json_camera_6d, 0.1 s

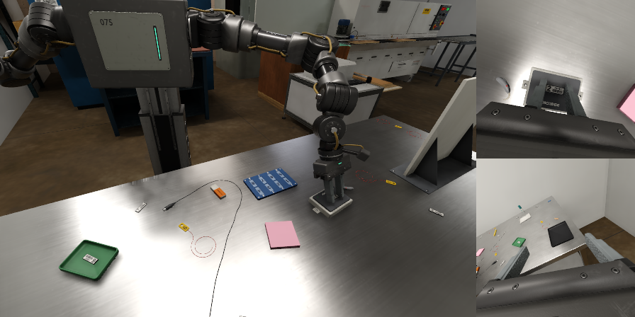R -773 -86 519, 31 83 -46, -95 28 -15, 110. L 294 112 643, 21 95 25, -83 30 -47, 35. Base. Camera 497, 3 -81 -59
{"right": {"position": [-0.773, -0.086, 0.519], "rotation": [-0.006, -0.481, -0.877, -0.950, 0.277, -0.146], "gripper": 0.110}, "left": {"position": [0.294, 0.112, 0.643], "rotation": [0.516, 0.110, -0.849, -0.831, 0.305, -0.465], "gripper": 0.035}, "base": [0.000, 0.000, 0.000]}

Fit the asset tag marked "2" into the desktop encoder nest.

{"right": {"position": [-0.773, -0.086, 0.518], "rotation": [-0.005, -0.481, -0.877, -0.950, 0.277, -0.146], "gripper": 0.110}, "left": {"position": [0.293, 0.111, 0.643], "rotation": [0.516, 0.111, -0.849, -0.831, 0.305, -0.465], "gripper": 0.029}, "base": [0.000, 0.000, 0.000]}
